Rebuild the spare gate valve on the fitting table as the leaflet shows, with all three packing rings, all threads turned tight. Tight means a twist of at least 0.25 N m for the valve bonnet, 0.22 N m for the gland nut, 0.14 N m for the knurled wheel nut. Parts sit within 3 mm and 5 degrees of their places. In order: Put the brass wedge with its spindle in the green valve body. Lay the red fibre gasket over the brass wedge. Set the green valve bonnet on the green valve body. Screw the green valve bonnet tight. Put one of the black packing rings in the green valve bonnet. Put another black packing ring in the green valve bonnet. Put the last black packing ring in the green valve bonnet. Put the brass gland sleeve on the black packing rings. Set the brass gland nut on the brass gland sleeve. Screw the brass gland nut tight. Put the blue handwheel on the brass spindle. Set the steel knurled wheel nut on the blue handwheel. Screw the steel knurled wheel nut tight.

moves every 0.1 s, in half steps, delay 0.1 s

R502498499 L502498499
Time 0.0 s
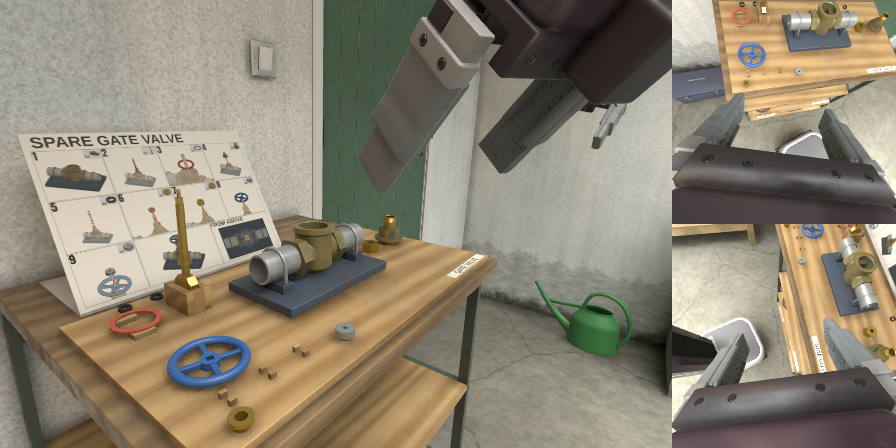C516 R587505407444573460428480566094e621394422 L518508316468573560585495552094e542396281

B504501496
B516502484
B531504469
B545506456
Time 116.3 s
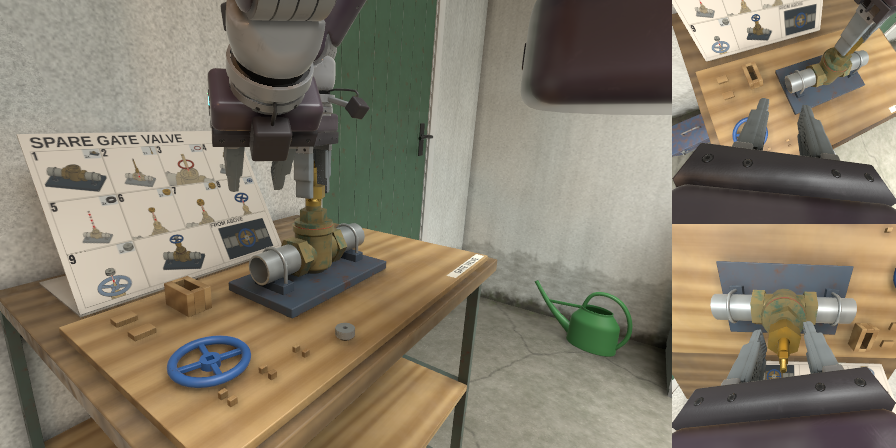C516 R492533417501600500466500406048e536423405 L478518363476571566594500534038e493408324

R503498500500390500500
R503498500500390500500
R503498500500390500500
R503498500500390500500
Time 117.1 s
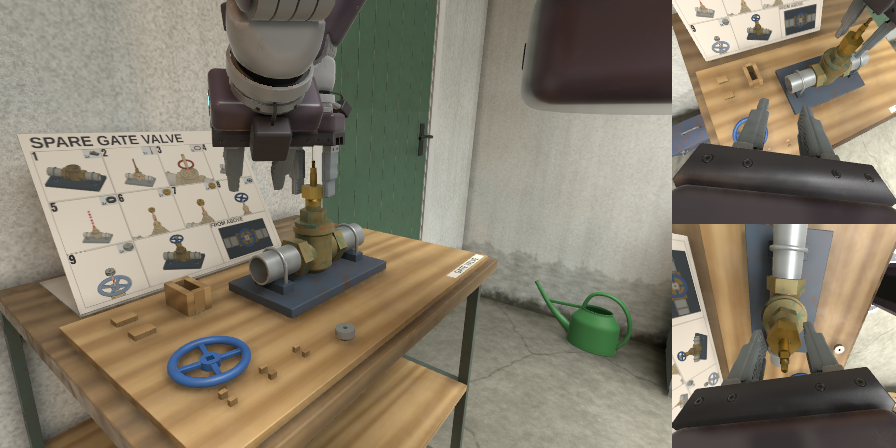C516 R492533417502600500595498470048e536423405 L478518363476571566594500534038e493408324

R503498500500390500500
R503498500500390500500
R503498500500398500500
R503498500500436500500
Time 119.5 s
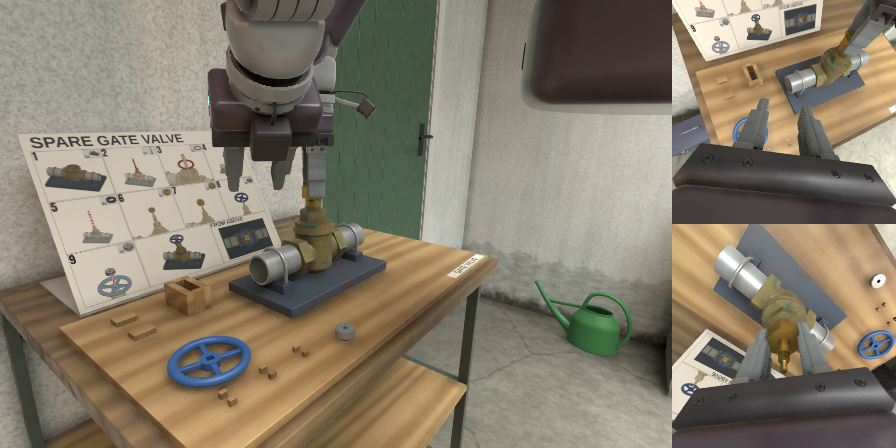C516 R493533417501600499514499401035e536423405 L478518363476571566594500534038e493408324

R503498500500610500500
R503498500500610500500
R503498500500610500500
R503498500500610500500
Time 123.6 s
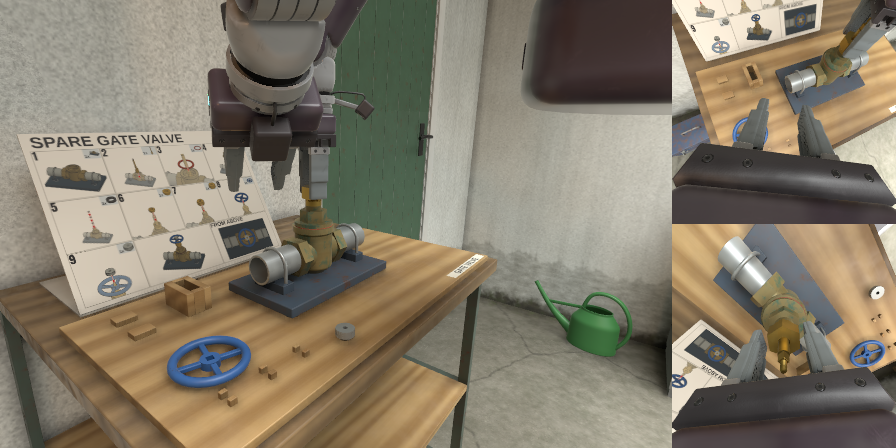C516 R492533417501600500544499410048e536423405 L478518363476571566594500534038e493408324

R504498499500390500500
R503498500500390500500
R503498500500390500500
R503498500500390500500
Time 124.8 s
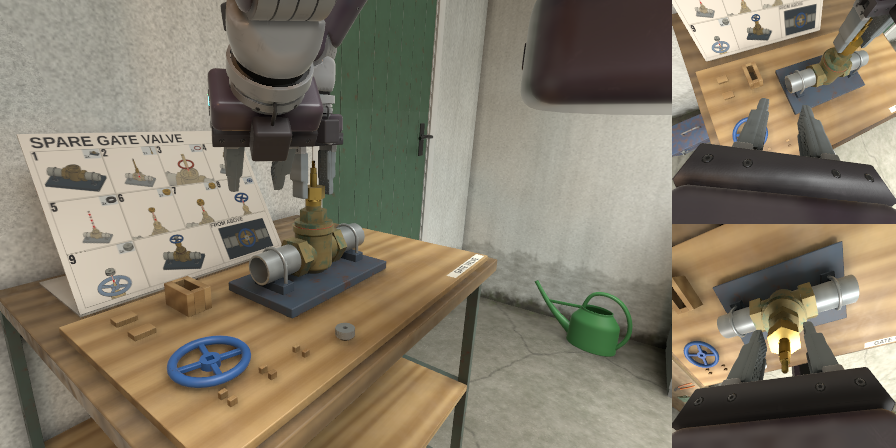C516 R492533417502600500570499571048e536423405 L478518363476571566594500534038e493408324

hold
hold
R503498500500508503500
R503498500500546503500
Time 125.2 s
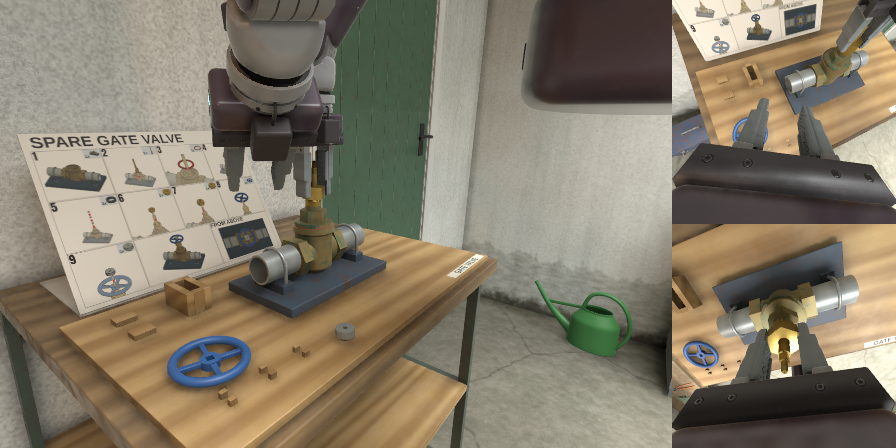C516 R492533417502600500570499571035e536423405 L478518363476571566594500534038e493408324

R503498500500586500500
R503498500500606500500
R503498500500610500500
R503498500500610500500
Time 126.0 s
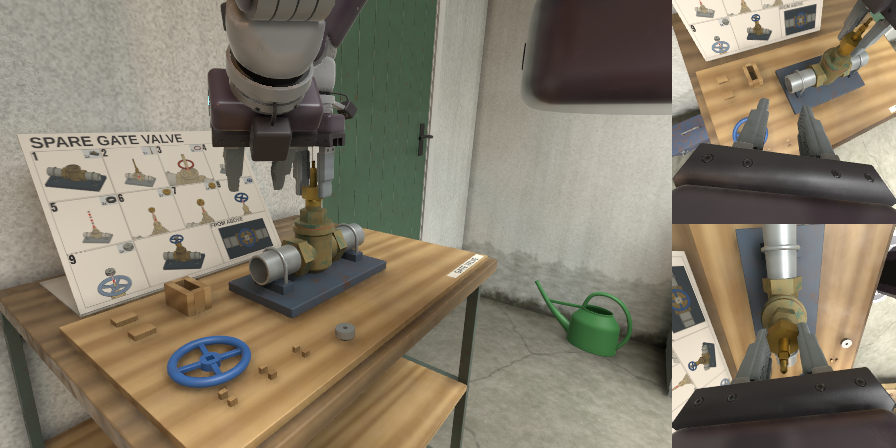C516 R492533417502600500581499441035e536423405 L478518363476571566594500534038e493408324

R503498500501610502500
R503498500501610502500
R503498500501610502500
R503498500501610502500
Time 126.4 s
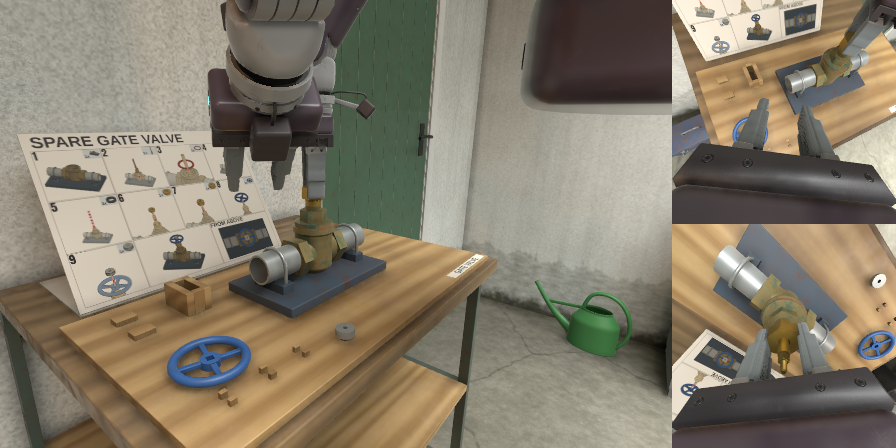C516 R492533417502600500514499401035e536423405 L478518363476571566594500534038e493408324

R503498500501610502500
R503498500501610502500
R503498500501610502500
R503498500501610502500
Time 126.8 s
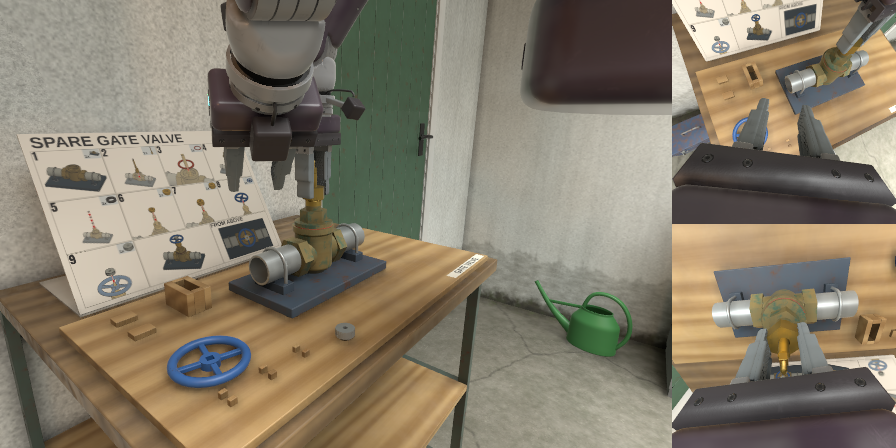C516 R492533417501600499438500421035e536423405 L478518363476571566594500534038e493408324

R503498500500610500500
R503498500500610500500
R503498500500610500500
R503498500500610500500
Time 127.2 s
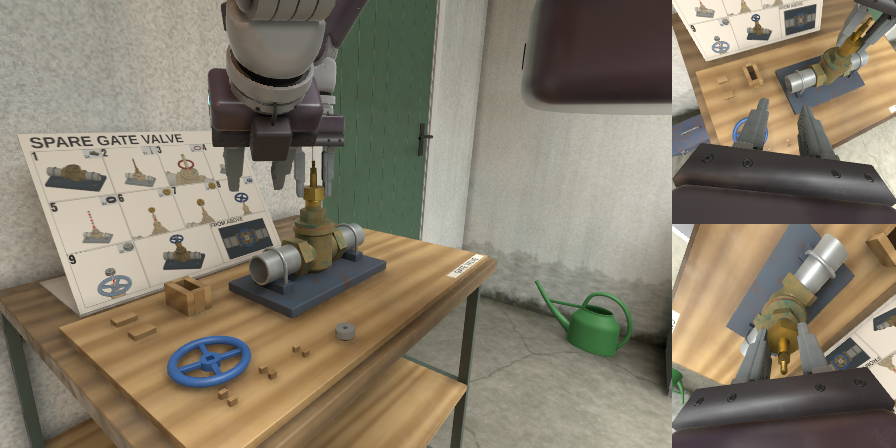C516 R492533417501600499400501490035e536423405 L478518363476571566594500534038e493408324

R503498500500610500500
R503498500500610500500
R503498500500610500500
R503498500500610500500
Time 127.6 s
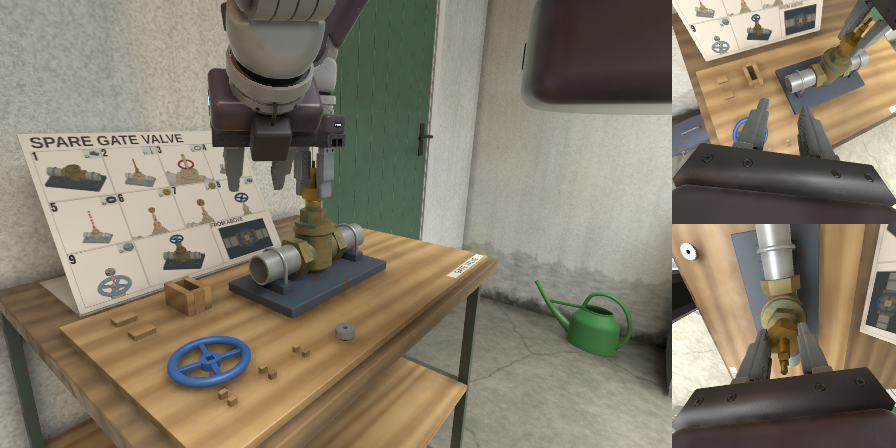C516 R492533417501600499424501565035e536423405 L478518363476571566594500534038e493408324

R503498500500604500500
R503498500500566500500
R503498500500524500500
hold
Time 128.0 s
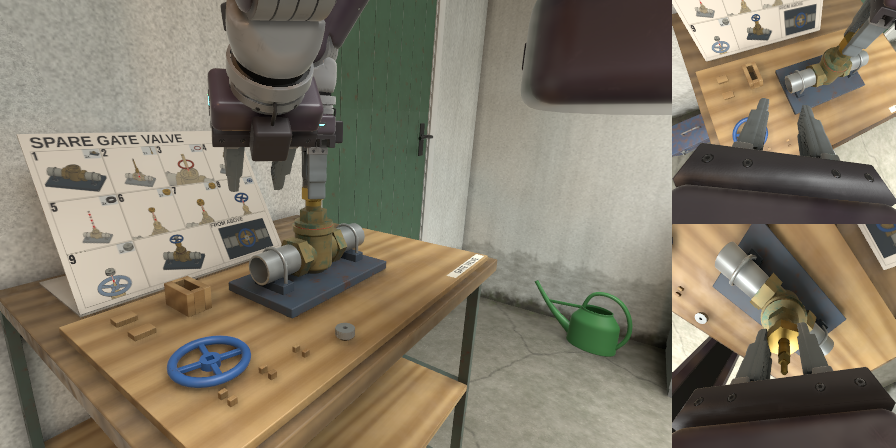C516 R492534417501600500473500596035e536423405 L478518363476571566594500534038e493408324

hold
R503498500500500500513
hold
hold
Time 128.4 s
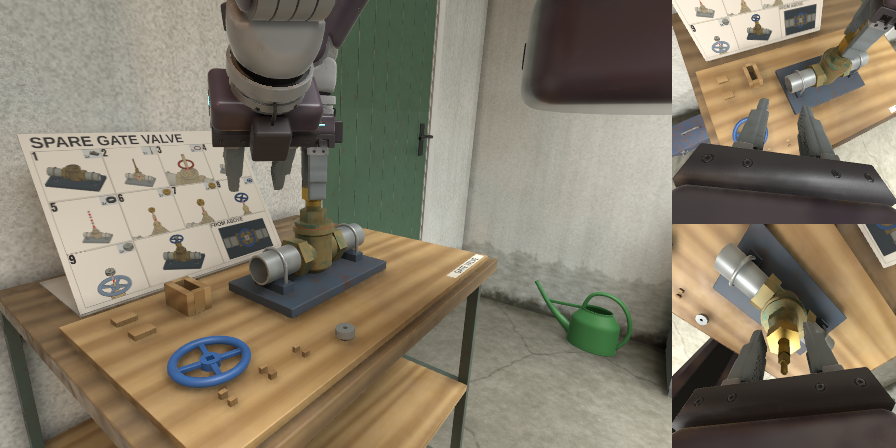C516 R492533417501600500473500596048e536423405 L478518363476571566594500534038e493408324

hold
R503498500500476500500
R503498500500434500500
R503500500500402500500
R503500500500392500500
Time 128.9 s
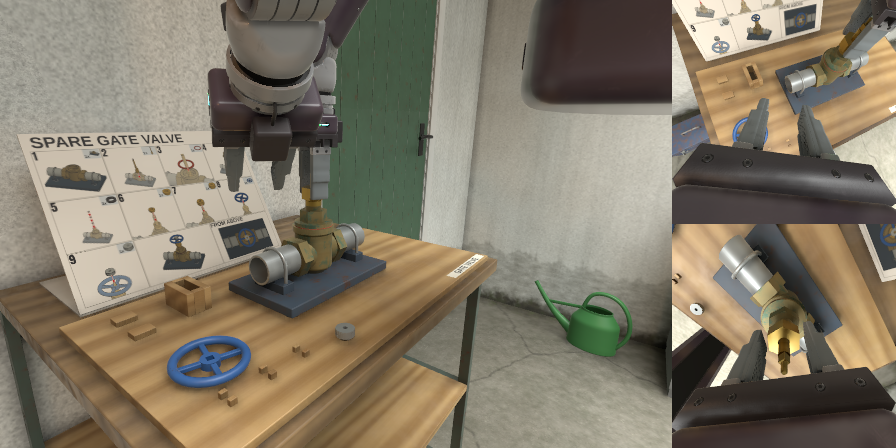C516 R492533417501600500453501588048e536423405 L478518363476571566594500534038e493408324

R503498500500390500500
R503498500500390500500
R503498500500390500500
R503498500500390500500
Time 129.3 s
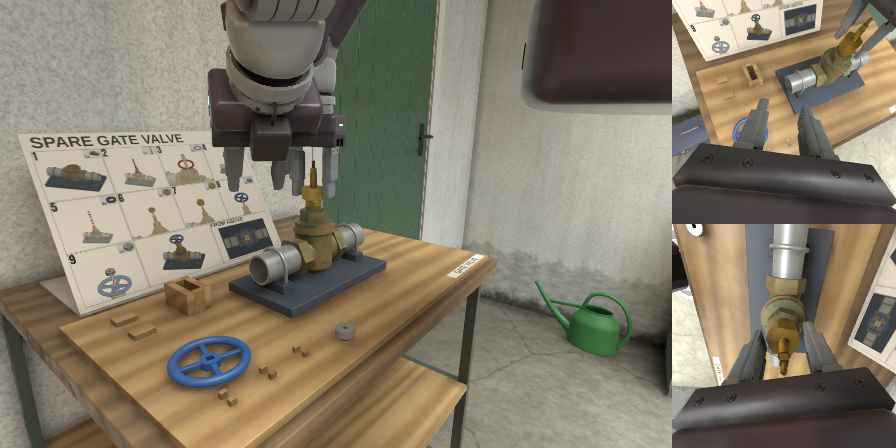C516 R492534417501600500404501528048e536423405 L478518363476571566594500534038e493408324

R503498500500390500500
R503498500500390500500
R503498500500390500500
R503498500500390500500
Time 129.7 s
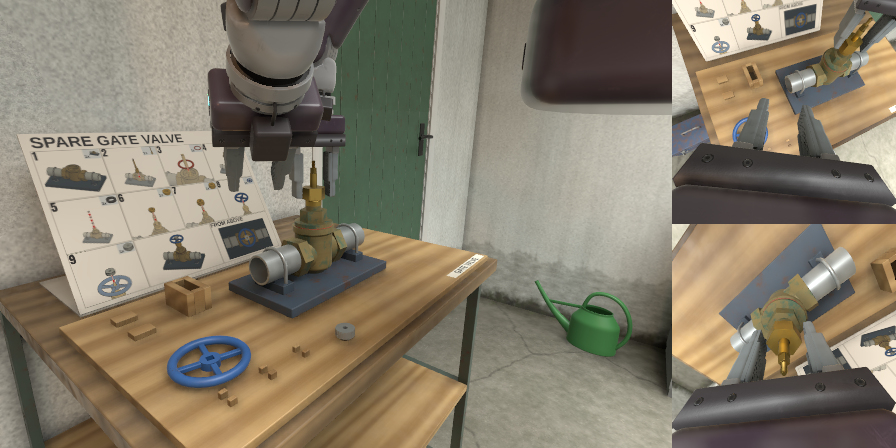C516 R492534417501600500413501450048e536423405 L478518363476571566594500534038e493408324

R503498500500390500500
R503498500500390500500
R503498500500390500500
R503498500500390500500
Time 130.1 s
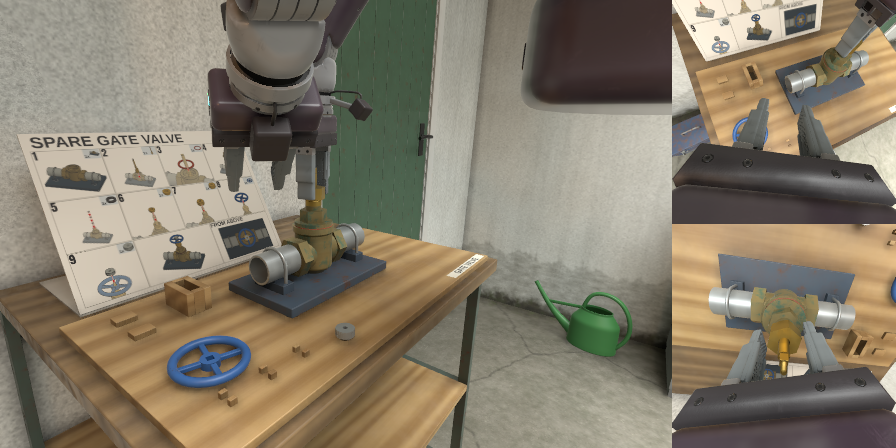C516 R492534417501600500476500403048e536423405 L478518363476571566594500534038e493408324

R503498500500390500500
R503498500500390500500
R503498500500390500500
R503498500500390500500
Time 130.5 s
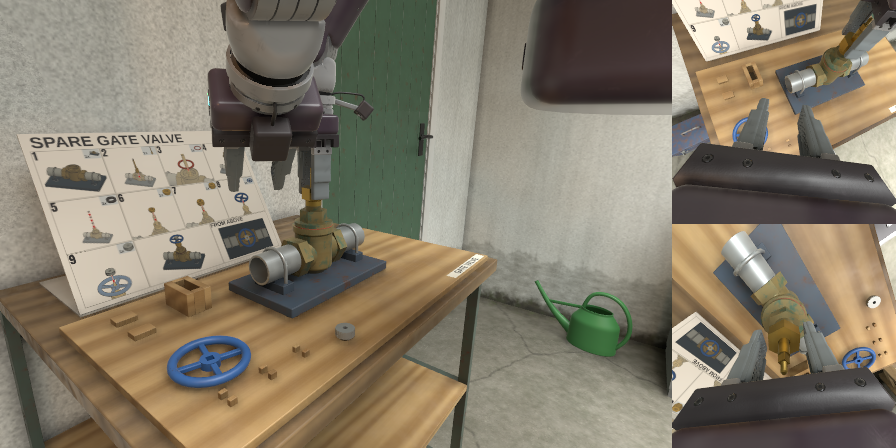C516 R492534417501600500553499415048e536423405 L478518363476571566594500534038e493408324

R503498500500390500500
R503498500500390500500
R503500500501390502500
R503500500501390502500
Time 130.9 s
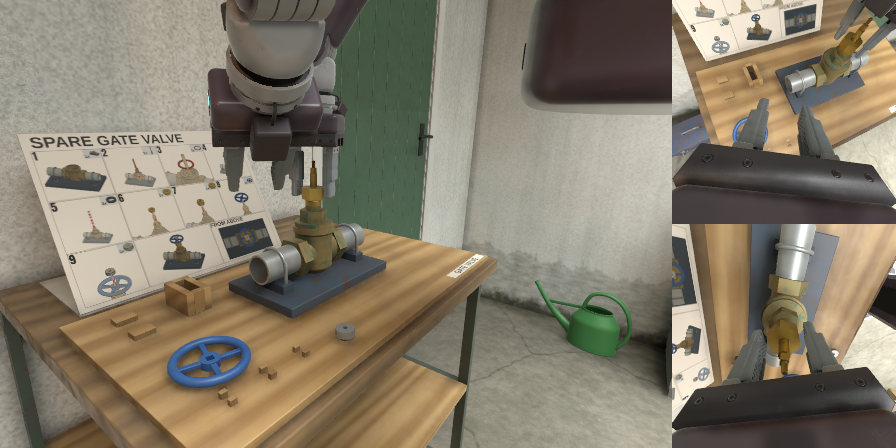C516 R492533417502600500598498480048e536423405 L478518363476571566594500534038e493408324

R503498500500390500500
R503496500500390500500
R503498500500414500500
R503498500500456500500
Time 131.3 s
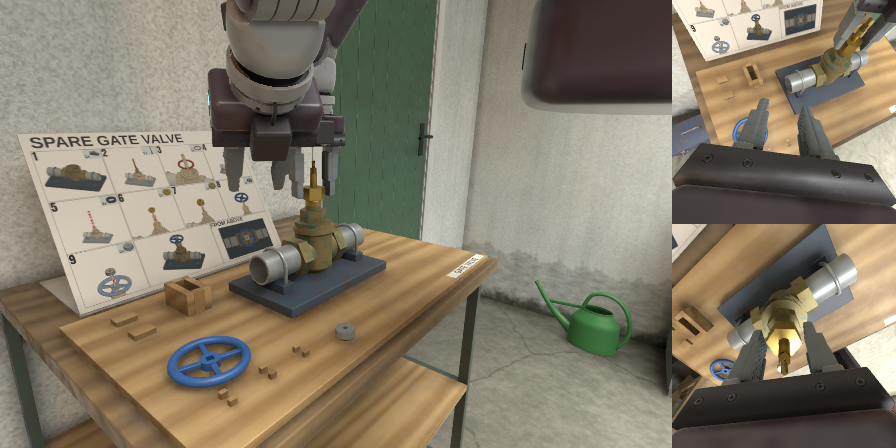C516 R492534417501600500582499557048e536423405 L478518363476571566594500534038e493408324

hold
R503498500
R503498500500502500474
hold
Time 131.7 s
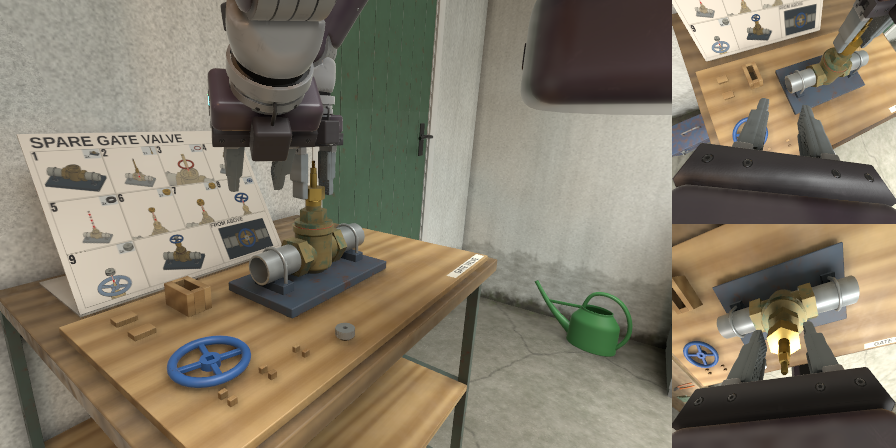C516 R492534417501600500570499572048e536423405 L478518363476571566594500534038e493408324

hold
hold
R503498500500524500500
R503498500500566500500
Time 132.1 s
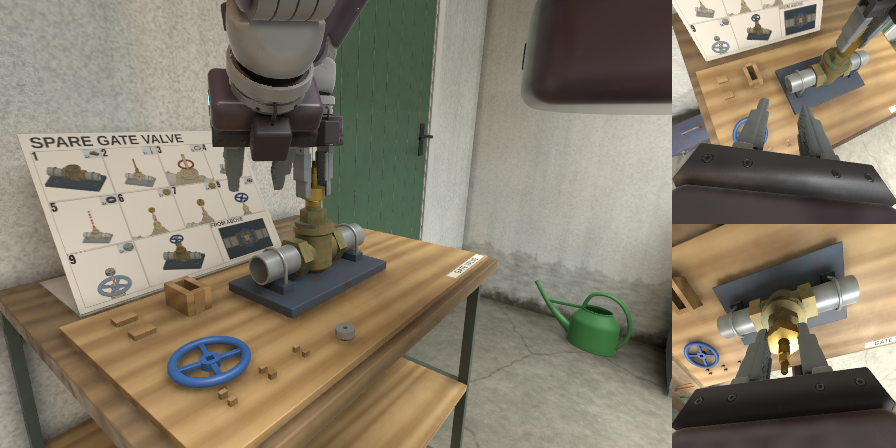C516 R492534417501600500571499570035e536423405 L478518363476571566594500534038e493408324

R503498500500598500500
R503498500500608500500
R503498500501610502500
R503500500501610502500
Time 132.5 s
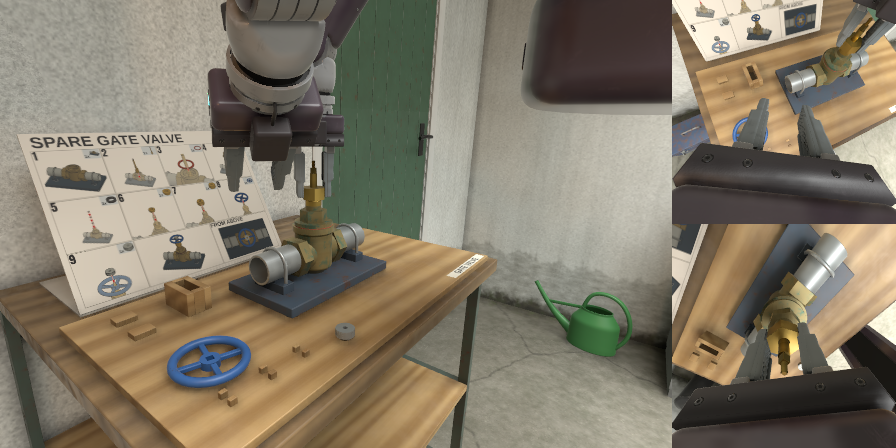C516 R492534417502600500600498508035e536424405 L478518363476571566594500534038e493408324

R503500500500610500500
R503500500500610500500
R503500500500610500500
R503500500501610502500
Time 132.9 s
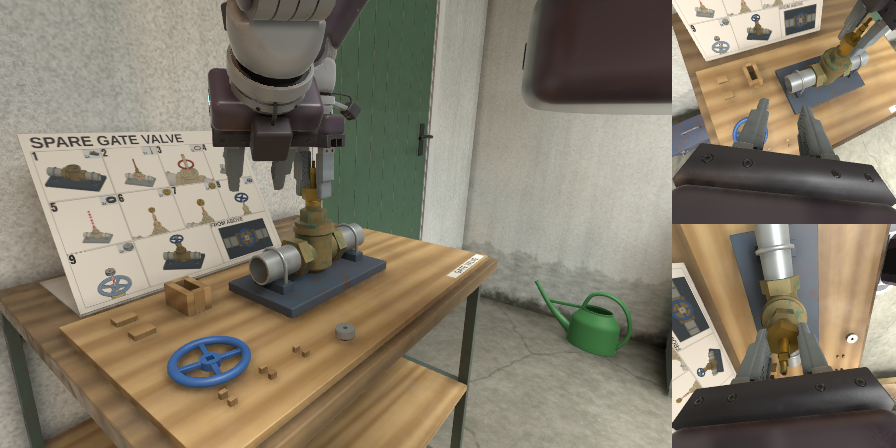C516 R492534417502600500575499434035e536424405 L479518363476571566594500534038e493408324

R503500500501610502500
R503500500500610500500
R503500500500610500500
R503500500501610502500
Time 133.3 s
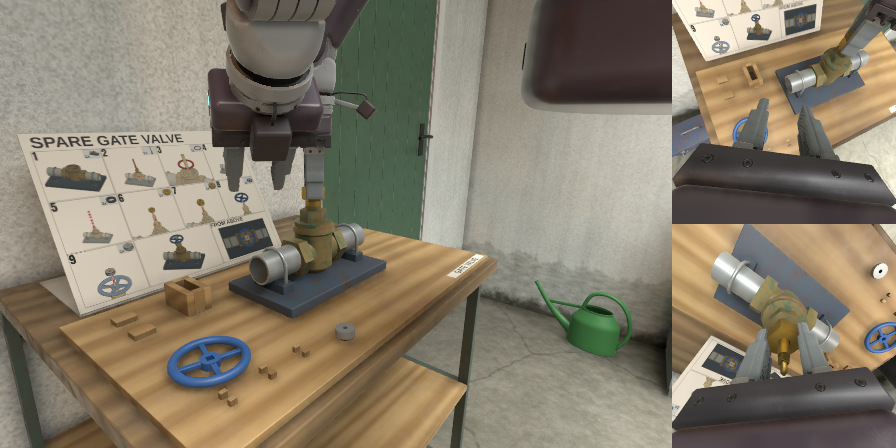C516 R492534417501600499504499400035e536424405 L478518363476571566594500534038e493408324

R503500500500610500500
R503500500500610500500
R503500500500610500500
R503500500500610500500
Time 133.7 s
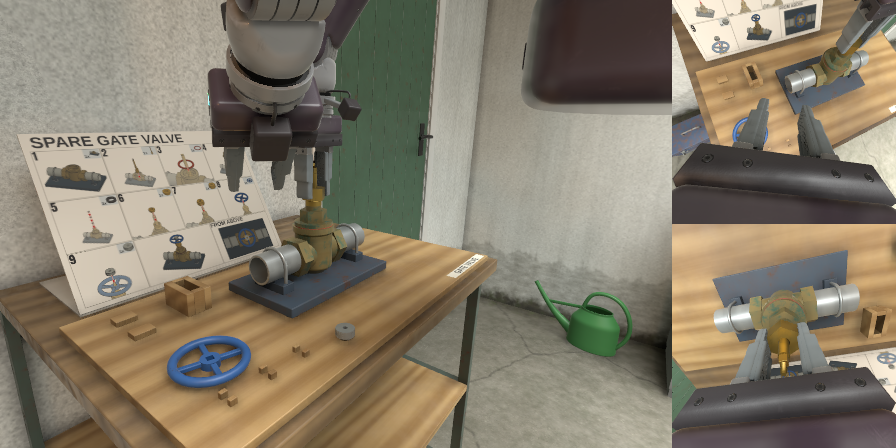C516 R492534417501600499431500428035e536424405 L478518363476571566594500534038e493408324

R503500500500610500500
R503500500500610500500
R503500500500610500500
R503500500500610500500
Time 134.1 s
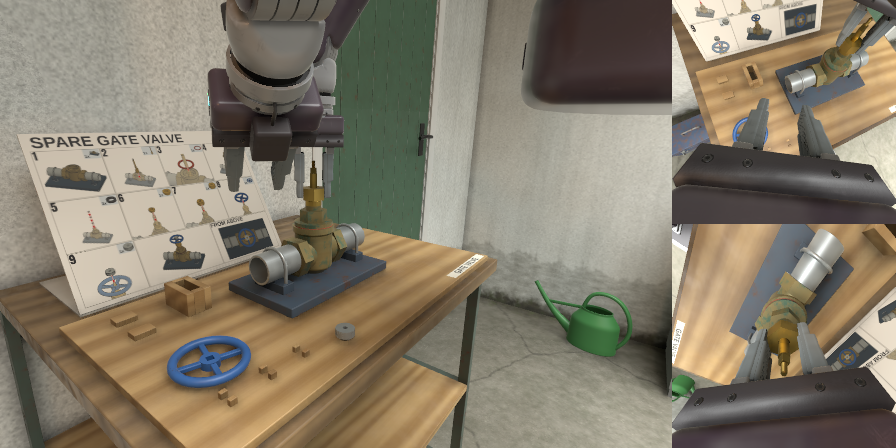C516 R492534417501600499400501500035e536424405 L478518363476571566594500534038e493408324

R503500500500610500500
R503500500500610500500
R503500500500586500500
R503498500500544500500
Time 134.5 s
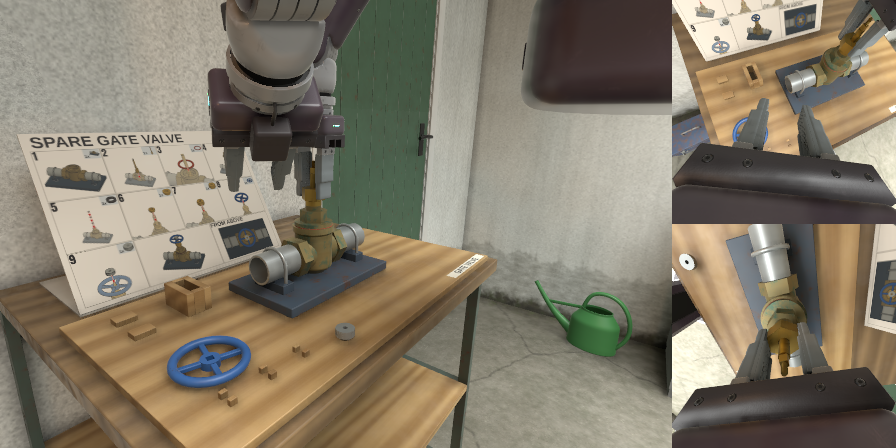C516 R492534417501600500429501570035e536424405 L478518363476571566594500534038e493408324

hold
hold
R503498500500504500513 L499512496500504500500
R503496500 L492530491497510500500
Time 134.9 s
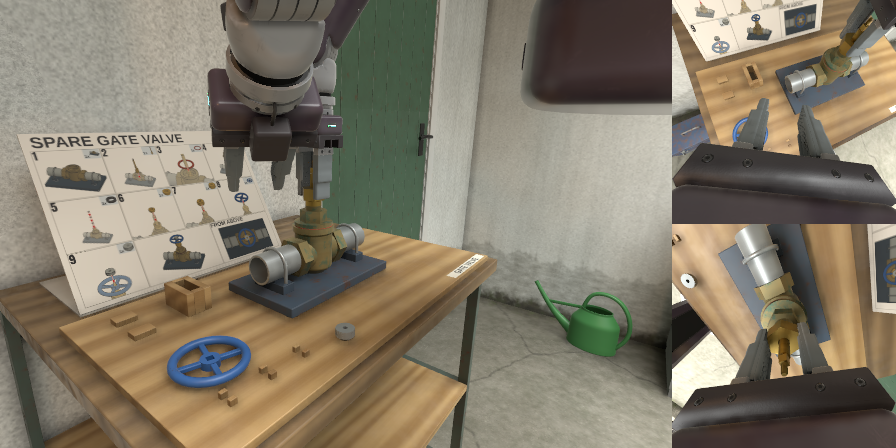C516 R492534417501600500436501577040e536424405 L478519363476571566594500534038e493408324

R501480502 L483550486497518500500
R500460500 L479566481497526500500
R502434499 L476578478497530500500
R506418500 L475582477496530501500
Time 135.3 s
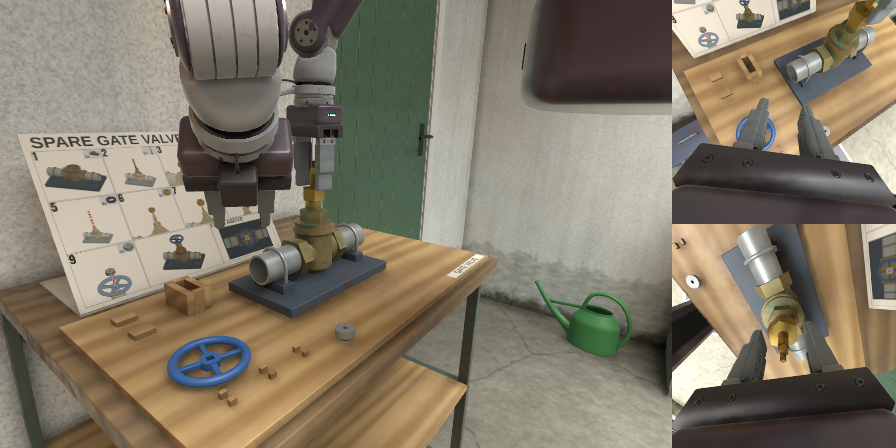C516 R492528417501600500437501578048e537421405 L474531360487572568598500519038e485417320

R521420509500504503500 L475584477496530501500
R540438519501508507500 L475582477497532500500
R551468525502516514500 L476576478497530500500
R553492525501522520500 L480568480498524501500
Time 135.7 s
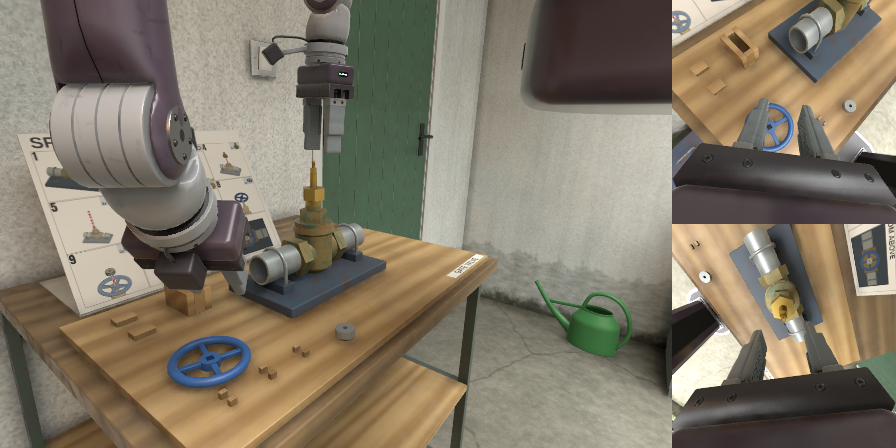C516 R497514419496600500440497580048e545408405 L468549355504573568600499495038e475435315

R555504527500524524500 L485550486500518500500
R553506525498524525500 L489532491500514500500
R553506525497524524500 L496516495
R553504528497524524500
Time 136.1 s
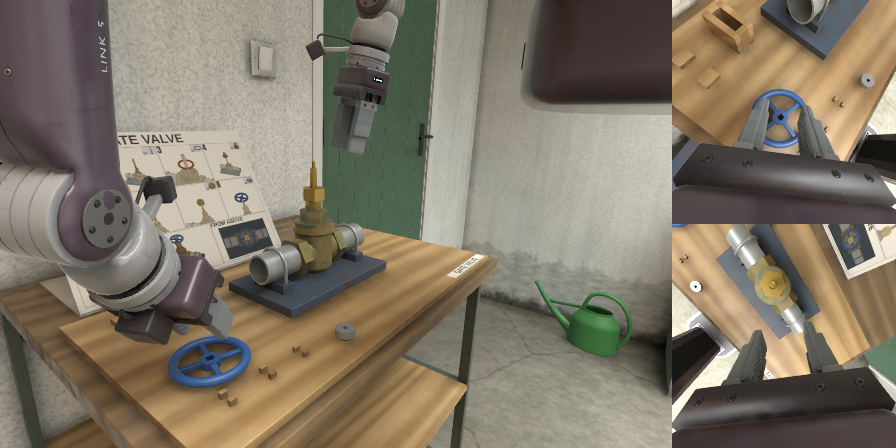C516 R507515424479598502457489589048e555401407 L465559352513573567598499482038e471448313

R555504530497524524500
R556504528495524525500
R558508524494524526500
R556508523492524525500
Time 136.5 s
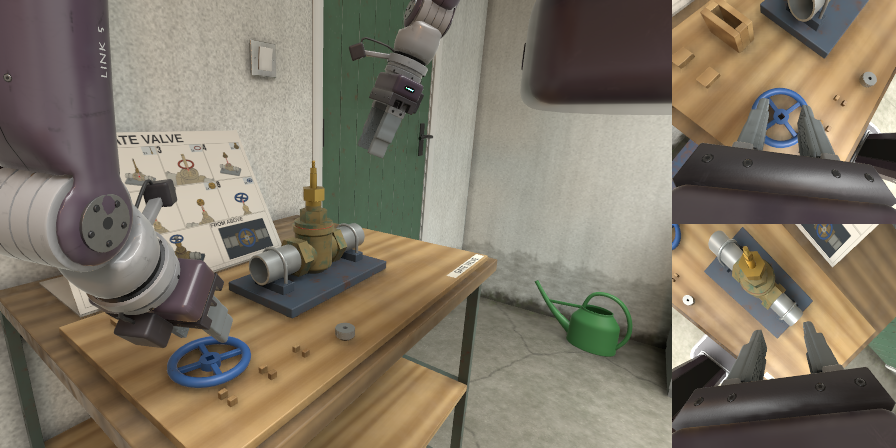C516 R518516430462592504476486596048e571404407 L465559352513573567598499482038e471449313

R552508521491522523500e554520496
R551508522491520523500e526502518
R549508526491520523500
R550506528491520526500e520504530
